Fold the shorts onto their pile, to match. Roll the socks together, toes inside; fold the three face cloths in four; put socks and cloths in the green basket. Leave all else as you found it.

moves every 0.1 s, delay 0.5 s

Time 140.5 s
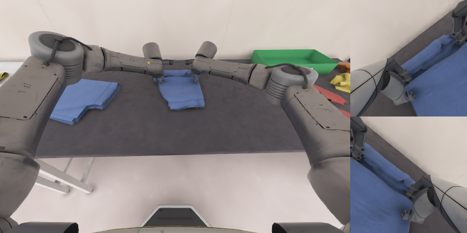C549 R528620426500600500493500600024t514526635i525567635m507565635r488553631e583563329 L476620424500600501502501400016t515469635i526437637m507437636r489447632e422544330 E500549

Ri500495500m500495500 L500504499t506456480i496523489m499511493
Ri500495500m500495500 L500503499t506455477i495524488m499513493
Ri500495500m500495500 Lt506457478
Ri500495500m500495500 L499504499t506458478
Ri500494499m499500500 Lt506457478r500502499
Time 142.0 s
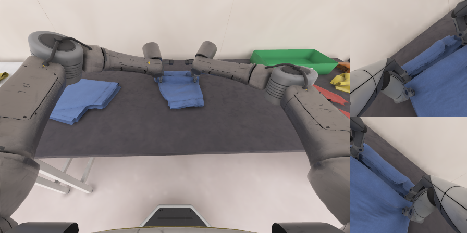C549 R528620426500600500493500600004t516533633i525552634m507555635r488553632e583563329 L476620424500600501502501400004t516463634i524443635m509441636r488447632e422544330 E500549

Rt506545479 Lt506455476m496516492
Rt506545479 Lt506455476
Rt506545479 L499504499t506454476i495525487
Rt506545478 Lt506454476
R501506499t506545478 Lt506454477
Rt506545478 Lt506455477
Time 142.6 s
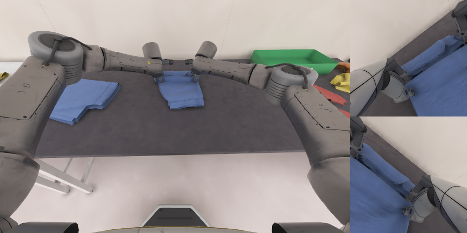C549 R528620426500600500493500600004t516533634i525551635m508554636r488553632e583563329 L476620424500600501502501400004t516463635i525444636m509441636r488446632e422544330 E500549

Rt506545478 Lt506455476
Rt506545478 Lt506455476
R500505498t506545478 Lt506455476
Rt506545478 Lt506455476
R500506499t506545478 Lt506455476
Rt506545478 Lt506455476
Rt506545478 L499503500t506455476
Rt506545478 Lt506455476
Rt506545478 L500504499t506455476
Rt506545478 Lt506455476
Rt506545478 Lt506455476
Rt506545478 Lt506455476
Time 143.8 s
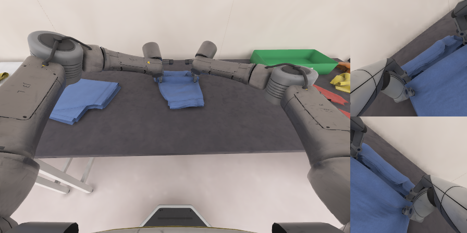C549 R528620426500600500493500600004t516533634i525551635m508554636r488553632e583563329 L476619424500600501502501400003t516462635i525444636m501442636r488448632e422544330 E500549

Rt506545478 Lt506455476
Rt506545478 Lt506455476
Rt506545478 Lt506455476
Rt506545478 Lt506455476
Rt506545478 Lt506455476
Rt506545478 Lt506455476
Rt506545478 Lt506455476
Rt506545478 Lt506455476
Rt506545478 Lt506455476
Rt506545478 Lt506455476
Rt506545478 Lt506455476
R501502498t506545478 L499501499t506455476
R501495498t506545478 L499495499t506455476
R501487498t506545479 L499486498t506455476
R500477496t506545479 L499477497t506455476
R500470495t506544479 L500471495t506455476
R500469495500500501500t506545478 L500469495t506455476
R501472496t506544478 L499472496t506455476e502484498
R501475498t506544478 L500475498499501500500t506455476
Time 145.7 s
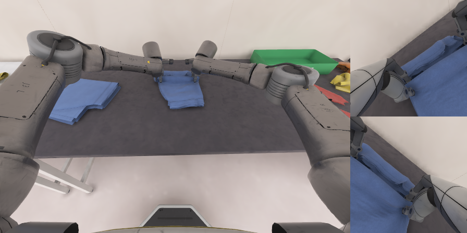C549 R528619426500600500493500600004t516533634i525552635m508555637r488553632e583562328 L476619424500600500502500400003t516462635i525444636m501442636r488448632e422543330 E500549

R500478498t506544478 L500479498t506455476
R500484497t506544478 L500483498t506455476
R500489498t506544478 L499489497t506455476
Rt506544478 Lt506455476
R500498499t506544478 Lt506455476
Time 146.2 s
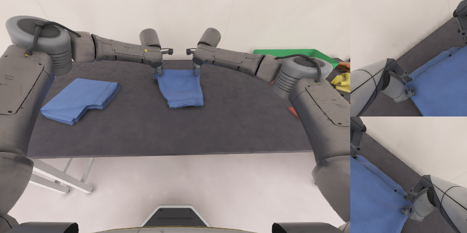C549 R528606424500600500493500600003t516534634i525552635m508555637r488553632e586556327 L476606422500600501502501400003t516462635i525444636m501443636r488448632e420535328 E500549

Rt506544478 Lt506455476
R500499498t506544478 Lt506455476
Rt506544478 Lt506455476
Rt506544478 Lt506455476
Rt506544478 Lt506455476
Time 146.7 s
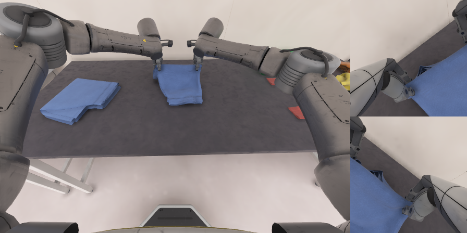C549 R528599424499600500493500600003t516534634i525552635m508555637r488553632e586552327 L476599422500600500501500400003t516462635i525444636m501443636r488448632e419531327 E500549

Rt506544478 Lt506455476
Rt506544478 Lt506455476
Rt506544478 Lt506455476
Rt506544478 Lt506455476
Rt506544478 Lt506455476
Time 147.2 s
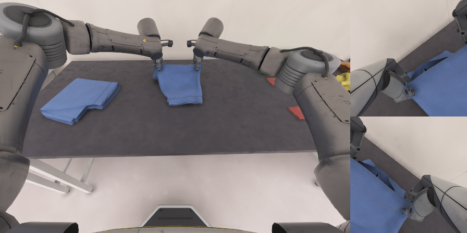C549 R528599423500600500493500600003t516534634i525552635m508555637r488553632e586552327 L476599422500600499501499400003t516462635i525444636m501443636r488448632e419531327 E500549

Rt506544478 Lt506455476
Rt506544478 Lt506455476
Rt506544478 Lt506455476
Rt506544478 Lt506455476
Rt506544478 Lt506455476
R500497498t506544478 L500497499t506455476
R500488494t506544478e501493500 L500489496t506455476
R500477490t506544478 L500478493t506455476
R500467485500499500500t506544478 L499467489t506455476
R500461482t506544478 L499461487t506455476
R500459482500499500500t506544478 L499460486t506455476
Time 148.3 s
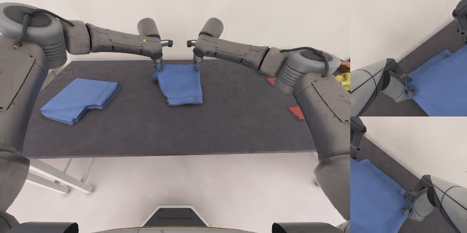C549 R528599423500600500493500600003t516534634i525552635m508555637r488553632e586552327 L476599422500600499501499400003t516462635i525444636m501443636r488448632e419531327 E500549

R499461483500499500500t506544478e505479496 L500462485t506455476e498479492
R499464484t506544478e503479496 L500464485t506455476e497479491
R500466485500499500500t506544478 L500467484500501500500t506455476e496482492
R499470487500498500500t506544478 L499470483t506455476e494485492
R499473489t506544478 L499474482500500500500t506455476e495486492
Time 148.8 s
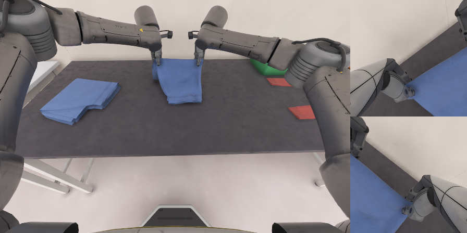C549 R528588418500600500492500600003t516534634i525552635m508555637r488553632e590546326 L475587418500600500501500400003t516462635i525444636m501443636r488448632e416524324 E500549

R498478491499497499500t506544478 L498477481500498500500t506455476
R497480492500495499500t506544478 L498481480500496500500t506455476
R494483493500492500500t506544478 L495483479500492500500t506455476
R490483494500489500500t506544478 L492484477499489500500t506455476
R486484494500488500500t506544478 L488484475499488500500t506455476
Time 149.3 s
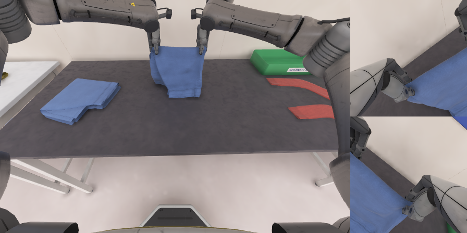C549 R528570411499600501491499600003t516534634i525552635m508555637r488553632e594535323 L476570411500600500500500400003t516462635i525444636m501443636r488448632e413513319 E500549

R481485494500488500500t506544478 L486486474499488500500t506455476
R477487495500487500500t506544478 L483486473500488501500t506455476
R474488496500487500500t506544478 L482487472500488501500t506455476e490486487
R473488496500488501500t506544478 L481489472499488500500t506455476e490487486
R472489495500488501500t506544478 L481490472499488500500t506455476
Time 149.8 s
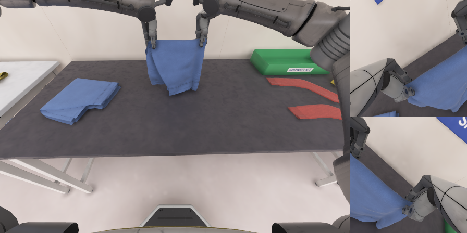C549 R525560408500600500479500598003t516534634i525552635m508555637r488553632e594531322 L473560401500600501511501401003t516462635i525444636m501443636r488448632e408505314 E500549

R473492495500488500500t506544478 L481492473499488500500t506455476
R472493496500488500500t506544478 L483493474499487500500t506455476
R474495496500488500500t506544478 L484496476499487500500t506455476
R475497496500488500500t506544478e479499505 L486497477499488501500t506455476
R476498496500487500500t506544478e478498505 L488498478499488501500t506455476
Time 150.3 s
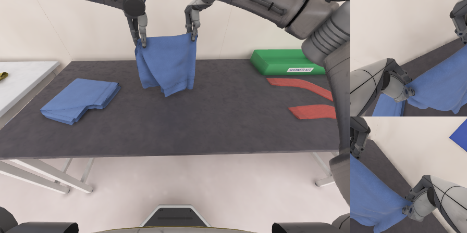C549 R514554406500600500458500591003t516534634i525552635m508555637r488553632e588528324 L465554387500600501532501405003t516462635i525444636m501443636r488448632e401498306 E500549

R476498496500487501500t506544478 L489499479499488501500t506455476
R476499496500488501500t506544478 L489499480500488500500t506455476
R475499496500488500500t506544478 L490499481500487500500t506455476
R475499496500488500500t506544478 L490499481499487500500t506455476
R475499495500488500500t506544478 L490498482499488500500t506455476e502493495
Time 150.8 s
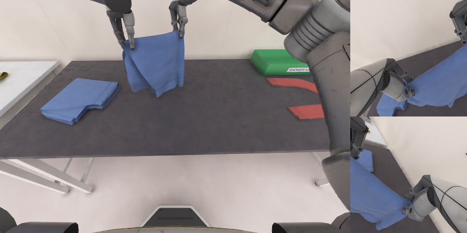C549 R500551404501600500440500580003t516534634i525552635m508555637r488553632e578527327 L456551375500600501552501415002t516462635i525444636m501443636r488448632e396494299 E500549

R475499496500488500500t506544478 L491498482499488501500t506455476
R474498496500488500500t506544478 L492498482500488501500t506455476
R473498496500488501500t506544478 L492499483500488500500t506455476
R473498496501488501500t506544478 L492499484499488500500t506455476
R475499496501488500500t506544478 L493499486499489500500t506455476
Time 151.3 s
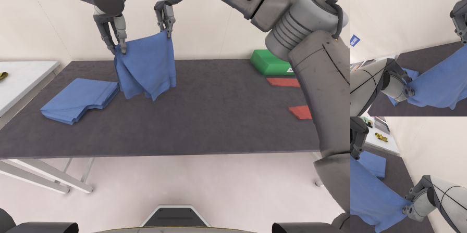C549 R486551403500600500423500564003t516534634i525552635m508555637r488552632e567527329 L451552365500600501570500429002t516462635i525444636m501443636r488448632e394491296 E500549

R478499497500490500500t506544478 L495498488500490501500t506455476
R483498497500492500500t506544478 L496498490500492501500t506456476
R488499497500494500500t506544478 L498498492500494500500t506456476
R495498497t506544478 Lt506456476
Rt506544478 Lt506456476
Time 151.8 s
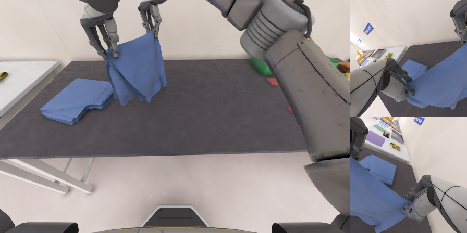C549 R472551402500600500411500546003t516534634i525552635m508555637r488552632e551527329 L446552357500600501584500445002t516462635i525443636m501443636r488448631e393488292 E500549

Rt506544478 Lt506456476
Rt506544478 Lt506456476
Rt506544478 Lt506456476
R501499497t506544478 L500499498t506456476
R502499496t506544478 Lt506456476
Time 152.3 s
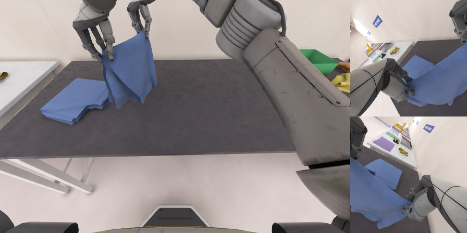C549 R464551401500600500406500534003t516534634i525552635m508555637r488552632e537526327 L444552353500600501590500456002t517462635i525443636m501443636r488448631e394487291 E500549

R503499495t506544478 Lt506456476
R503499496t506544478 Lt506456476
Rt506544478 Lt506456476
Rt506544478 Lt506456476
Rt506544478 Lt506456476
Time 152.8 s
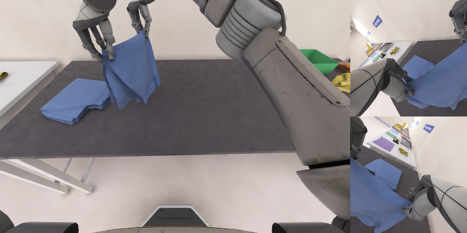C549 R464551401500600500406500534003t516534634i525552635m508555637r488552632e537526327 L444552353500600501590500456002t517461635i525443636m501443636r488448631e393487291 E500549

Rt506544478 Lt506456476
Rt506544478 Lt506455476
Rt506544478 Lt506455476
Rt506544478 Lt506456476
Rt506544478 Lt506456476
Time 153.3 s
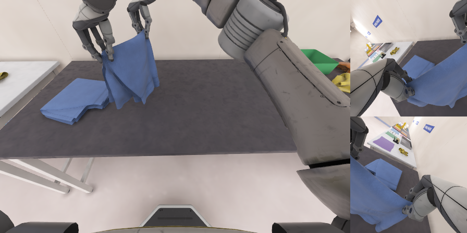C549 R464552401500600500406500534003t516534634i525552635m508555637r488552632e539526327 L443552353500600501590500456002t517462635i525443636m501443636r488448631e393487291 E500549

Rt506544478 Lt506456476
Rt506544478 Lt506456476
Rt506544478 Lt506456476
Rt506544478 Lt506456476
Rt506544478 Lt506456476
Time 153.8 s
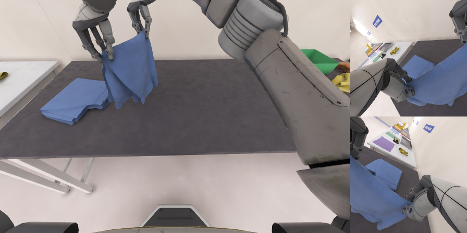C549 R464552401500600500406500534003t516534634i525552635m508555637r488552632e539526327 L443552353500600501590500456002t517461635i525443636m501443636r488448631e393487291 E500549

Rt506544478 Lt506456476
Rt506544478 Lt506456476
Rt506544478 Lt506456476
Rt506544478 Lt506456476
Rt506544478 Lt506456476
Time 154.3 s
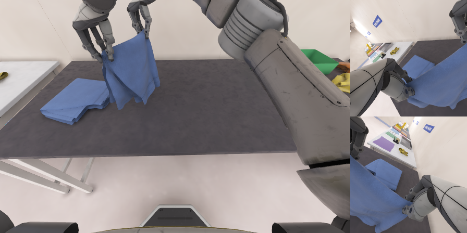C549 R464552401500600500406500534003t516534634i525552635m508555637r488552632e539526327 L443552353500600501590500456002t517461635i525443636m501443636r488448631e393487291 E500549

Rt506544478 Lt506456476
Rt506544478 Lt506456476
Rt506544478 Lt506456476
Rt506544478 Lt506456476
Rt506544478 Lt506456476
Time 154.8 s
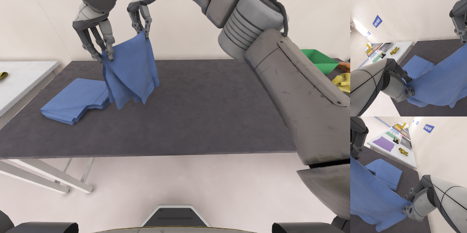C549 R464552401500600500406500534003t516534634i525552635m508555637r488552632e539526327 L443552353500600501590500456002t517461635i525443636m501443636r488448631e393487291 E500549

Rt506544478 Lt506456476
Rt506544478 Lt506456476
Rt506544478 Lt506456476
Rt506544478 Lt506456476
Rt506544478 Lt506456476
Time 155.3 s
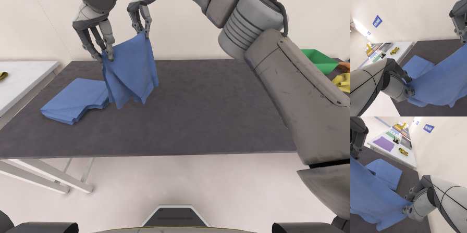C549 R464552401500600500406500534003t516534634i525552635m508555637r488552632e539526327 L443552353500600501590500456002t517461635i525443636m501443636r488448631e393487291 E500549

Rt506544478 Lt506456476
Rt506544478 Lt506456476
Rt506544478 Lt506456476
Rt506544478 Lt506456476
Rt506544478 Lt506456476
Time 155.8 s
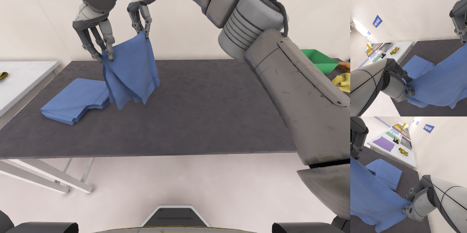C549 R464552401500600500406500534003t516534634i525552635m508555637r488552632e539526327 L443552353500600501590500456002t517461635i525443636m501443636r488448631e393487291 E500549

Rt506544478 Lt506456476
Rt506544478 Lt506456476
Rt506544478 Lt506456476
Rt506544478 Lt506456476
Rt506544478 Lt506456476
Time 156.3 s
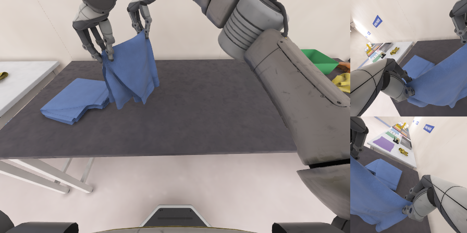C549 R464552401500600500406500534003t516534634i525552635m508555637r488552632e539526327 L443552353500600501590500456002t517461635i525443636m501443636r488448631e393487291 E500549

Rt506544478 Lt506456476
Rt506544478 Lt506456476
Rt506544478 Lt506456476
Rt506544478 Lt506456476
Rt506544478 Lt506456476
Rt506544478 Lt506456476
Rt506544478 Lt506456476
Rt506544478 Lt506456476
Rt506544478 Lt506456476
Rt506544478 Lt506456476
Rt506544478 Lt506456476
Rt506544478 Lt506456476
Rt506544478 Lt506456476
Rt506544478 Lt506456476
Rt506544478 L502498499t506456476
R503499498t506544478 L503498499t506456476
R505499498t506544478 L504499499t506456476 B500500502
R507498498t506544478 L505499499t506456476 B501500504
R508498497500501500500t506544478 L506499499500501500500t506456476 B501500505
R510498497t506544478 L507498500t506456476 B501501506
R512499498500501500500t506544478 L509498500500502500500t506456476 B501501507
R513498498500502500500t506544478e513500501 L510498499500502500500t506456476 B502501508
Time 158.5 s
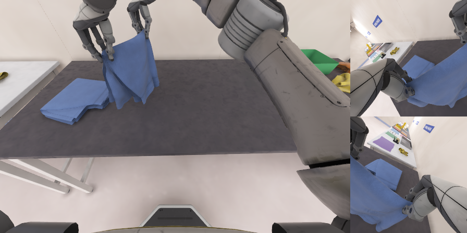C549 R464552401500600500406500534003t516534634i525552635m508555637r488552632e539526327 L444552353500600501590500456002t517461635i525443636m501443636r488448631e394487291 E500549

R515499498500502500500t506544478e515500501 L511499500500502500500t506456476 B502500510
R518499498500502500500t506544478 L513499501500502500500t506456476 B502501511
R519499497500502500500t506544478 L515499500500503500500t506456476 B502501512
R520498497500503500500t506544478 L515498500500503500500t506456476 B503501513
R521499497500503500500t506544478 L516498500500503500500t506456476 B503501515
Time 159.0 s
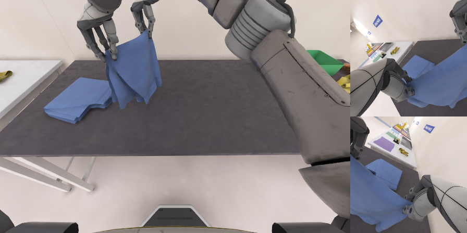C549 R468551401500600500407500536003t516534634i525552635m508555637r488552632e544527328 L447551353500600500589500455002t517461635i525443636m501443636r488448631e396487293 E500549

R523499498500503500500t506544478 L518499501500503500500t506456476 B503501516
R524498498500503500500t506544478 L519499500500503500500t506456476 B503501516
R526498496500503500500t506544478 L520498499500503500500t506456476 B504501517
R527499496499503501500t506544478 L521498500500504500500t506456476 B504502519
R528499496499504500500t506544478e524501496 L521499500500504500500t506456476 B504502520
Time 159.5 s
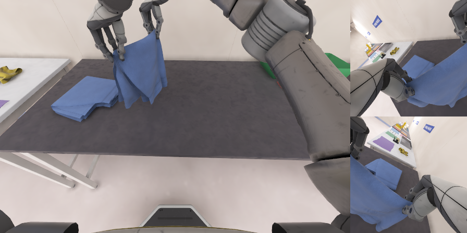C549 R476552401501600500408500540003t516534634i525552635m508555637r488552632e555528330 L453552354500600500587500451002t517461635i525443636m501443636r488448631e400486295 E500549

R528499496500504500500t506544478e525500496 L521499500501504500500t506456476e517498506 B504501520
R529497494500504500500t506544478e526501495 L523498498501504499500t506456476 B504501521
R532498493500504500500t506544478e526502495 L526498498500505500500t506456476 B504502522
R532499493499504500500t506544478 L525498498500505500500t506456476 B504502523
R531499493499504500500t506544478 L524499499500505500500t506456476 B505502523
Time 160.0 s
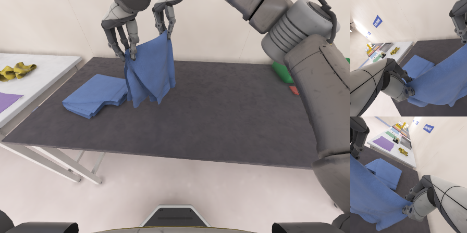C549 R488552400500600501411500545003t516534634i525552635m508555637r488552632e568530329 L462552355500600500584500446002t517461635i525443636m501443636r488448631e406486299 E500549

R532498493500505500500t506544478 L525499498500505499500t506456476 B505502524
R534499492500505500500t506544478 L526499497500505499500t506456476 B505502524
R534499490499505500500t506544478 L526498496500505500500t506456476 B504501525
R534498489499505500500t506544478 L526498495501505500500t506456476 B505501525
R534498489500505499500t506544478 L527498495501505500500t506456476 B505502526
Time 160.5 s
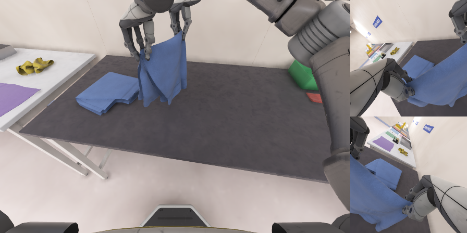C549 R504552398500600500415500552003t516534634i525552635m508555637r488552632e583530326 L474552355499600500579500439002t517461635i525443636m501443636r488448631e415484302 E500549

R533498489500505499500t506544478e526500485 L527499495500505499500t506456476 B505502526
R533499489500504500500t506544478e526499484 L526499495500505499500t506456476 B505502526
R533498487499504500500t506544478 L526499494500505499500t506456476 B505502526
R534498486499505500500t506544478 L527499493500506500500t506456476 B505502526
R533499486500505500500t506544478 L526499492500506500500t506456476e522500501 B505502526
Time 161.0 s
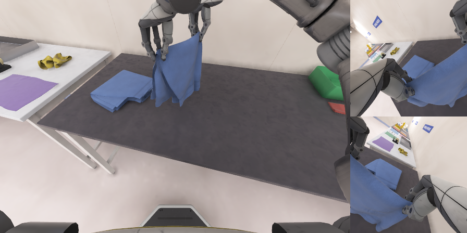C549 R520552394500600500420500559003t516534634i525552635m508555637r488552632e598532321 L486552354499600500574500433002t517461635i525443636m501443636r488448631e424484304 E500549

R532499486500505500500t506544478 L525498492500505500500t506456476 B505502526
R532498485499505499500t506544478 L526498492500505499500t506456476 B505502526
R531498484499505499500t506544478 L525499492500505499500t506456476 B505502526
R530498484500505500500t506544478 L524499491500505500500t506456476 B505502525
R530499484500505500500t506544478 L524499490500505500500t506456476 B505502525
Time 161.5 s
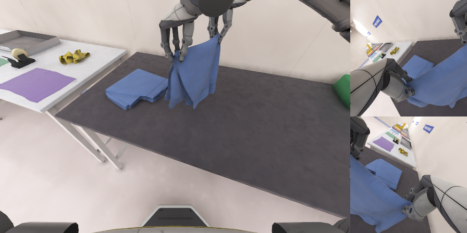C549 R539552388500600500426500567003t516534634i525552635m508555637r488552632e614531311 L502552352500600500567500426002t517461635i525443636m501443636r488448631e435484306 E500549

R530498483500505500500t506544478e519496476 L524498490501505499500t506456476 B505502524
R528498483499505500500t506544478 L523498490501505499500t506456476 B505502524
R527498483499504500500t506544478 L522498489500505499500t506456476 B505502524
R526499483500504500500t506544478 L521499489500505500500t506456476 B504502523
R525498483500504500500t506544478 L520499490500505500500t506456476 B504501522
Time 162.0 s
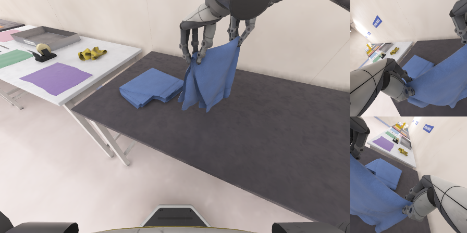C549 R556551381500600500433500574003t516534634i525552635m508555637r488552632e626532299 L516552349500600500560500420002t517461635i525443636m501443636r488448631e445484306 E500549

R524498482499504499500t506544478 L520499489500504500500t506456476 B504501521
R523498483499504499500t506544478 L519499489500504499500t506456476 B504501521
R521499484500504500500t506544478 L517499490500504499500t506456476 B504502520
R519498484500504500500t506544478 L515498491500504499500t506456476 B504502519
R518498484500503500500t506544478 L515498490500504500500t506456476e516501496 B504502518
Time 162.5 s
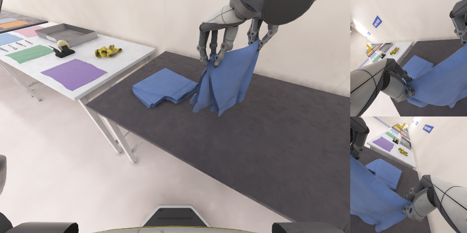C549 R571552373500600500439499579003t516534634i525552635m508555637r488552632e636530286 L528552344500600500552500415002t517461635i525443636m501443636r488448631e454485306 E500549

R518499485500503500500t506544478 L515499490500504500500t506456476e516500495 B503501517
R518498486500503500500t506544478 L515499490500503500500t506456476e514502496 B503501516
R516498486499503500500t506544478 L513499491500503499500t506456476 B503501515
R513498487499502500500t506544478 L511498491500503499500t506456476 B503501514
R511498489500502500500t506544478 L509499492500503500500t506456476 B502501513
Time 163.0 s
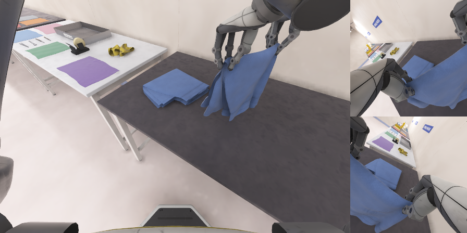C549 R583552365500600500446500584003t516534634i525552635m508555637r488552632e642529273 L538552340500600500546500411002t517461635i525443636m501443636r488448631e462486305 E500549

R511498489500502499500t506544478 L509499493500502500500t506456476 B502501511
R510498489500502499500t506544478 L508498493t506456476 B502501510
R508498491500502500500t506544478 L507498493500502500500t506456476 B502500509
R507499493t506544478 L506499494t506456476 B501500508
R506499493500501500500t506544478 L505499495t506456476 B501500506
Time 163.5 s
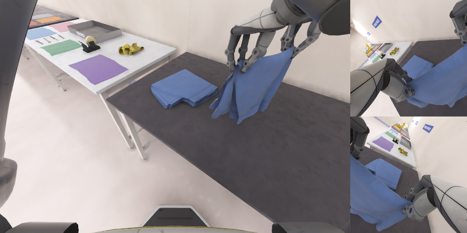C549 R592552359500600500450500587003t516534634i525552635m508555637r488552632e645526263 L546551335500600500540500408002t517461635i525443636m501443636r488448631e467485303 E500549

R505498493t506544478 L503498496500501499500t506456476 B501501505
R502497495500501500500t506544478 L501498497t506456476 B501501504
R500498497t506544478 L500499498t506456476
Rt506544478 Lt506456476
Rt506544478 Lt506456476
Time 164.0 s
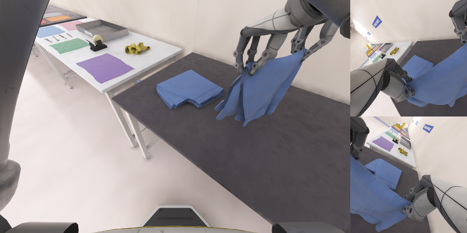C549 R598551354500600500453500588003t516534634i525552635m508555637r488552632e646525256 L551552333500600500537500407002t517461635i525443636m501443636r488448631e471486302 E500549

Rt506544478 Lt506456476
Rt506544478 Lt506456476
Rt506544478 Lt506456476
Rt506544478 Lt506456476
Rt506544478 Lt506456476
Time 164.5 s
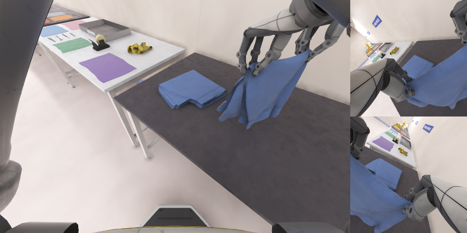C549 R600551353500600500455500589003t516534634i525552635m508555637r488552632e647524253 L552552332500600500536500407002t517461635i525443636m501443636r488448631e472486301 E500549

Rt506544478 Lt506456476
Rt506544478 Lt506456476
Rt506544478 Lt506456476
Rt506544478 Lt506456476
Rt506544478 Lt506456476 B501502500
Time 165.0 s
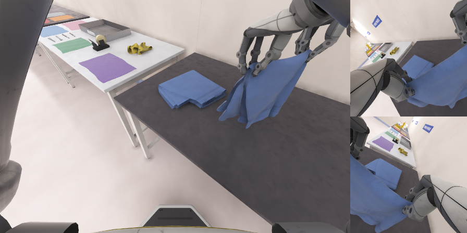C549 R600551353500600500455500589003t516534634i525552635m508555637r488552632e647524253 L552552332500600500536500407002t517461635i525443636m501443636r488448631e472486302 E500549

Rt506544478 Lt506456476 B508509500
Rt506544478 Lt506456476 B518520501
Rt506544478 Lt506456476 B529531502
Rt506544478 Lt506456476 B535539503
Rt506544478 Lt506456476 B536541502
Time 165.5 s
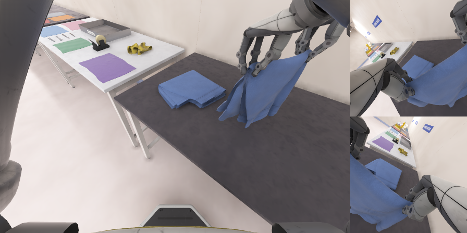C549 R600551353500600500455500589003t516534634i525552635m508555637r488552632e647524253 L552552332500600500536500407002t517461635i525443636m501443636r488448631e472486302 E500549

Rt506544478 Lt506456476 B533537502
Rt506544478 Lt506456476 B526529502
Rt506544478 Lt506456476 B515516501
Rt506544478 Lt506456476
Rt506544478 Lt506456476
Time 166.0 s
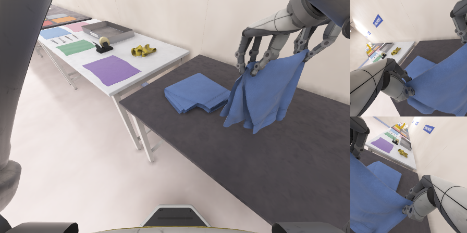C549 R599552354500600500455500589003t516534634i525552635m508555637r488552632e646524255 L551552333500600500537500407002t517461635i525443636m501443636r488448631e471486302 E500549

Rt506544478 Lt506456476
Rt506544478 Lt506456476
Rt506544478 Lt506456476
Rt506544478 Lt506456476
Rt506544478 Lt506456476
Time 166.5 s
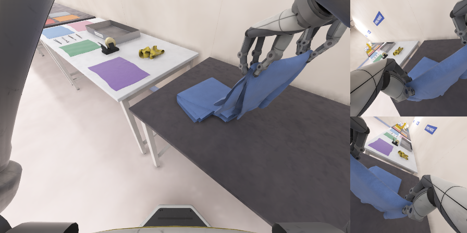C549 R600551352500600500455500589003t516534634i525552635m508555637r488552632e648524252 L553551331501600500536499407002t517461635i525443636m501443636r488448631e474486300 E500549

Rt506544478 Lt506456476
Rt506544478 Lt506456476
Rt506544478 Lt506456476
Rt506544478 Lt506456476
Rt506544478 Lt506456476
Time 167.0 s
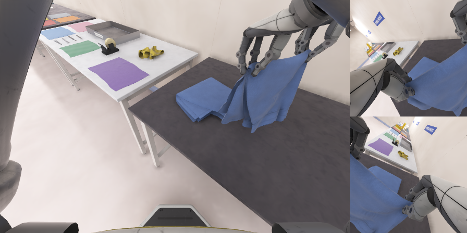C549 R600551353500600500455500589003t516534634i525552635m508555637r488552632e647524253 L552552332501600500536499407002t517461635i525443636m501443636r488448631e472486301 E500549

Rt506544478 Lt506456476
Rt506544478 Lt506456476
R498499500500499500500t506544478 L499500498500499500500t506456476
R495502503500497500500t506544478 L498502497500497500500t506456476
R492505508500494500500t506544478 L496505497500495500500t506456476
